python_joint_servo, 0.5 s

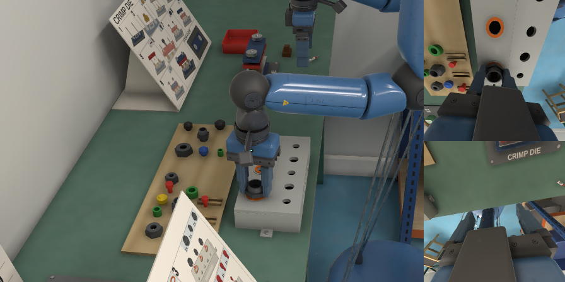R joints -14 -16 130 0 -114 14, 315 -159 130, 0 0 -100, 0 -100 0, 94. L joints 18 -8 110 0 -103 -118, 371 312 62, 0 0 -100, -99 16 0, 38. Torso joints 810. Base. Camera 181 1307 857, 22 -80 -55, -97 -21 -8
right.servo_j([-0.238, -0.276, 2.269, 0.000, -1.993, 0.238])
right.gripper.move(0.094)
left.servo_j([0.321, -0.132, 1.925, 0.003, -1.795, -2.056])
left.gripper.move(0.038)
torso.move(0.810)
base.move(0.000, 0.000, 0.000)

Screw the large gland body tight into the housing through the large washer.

left.servo_j([0.320, -0.135, 1.924, -0.001, -1.791, -2.932])
left.gripper.move(0.000)
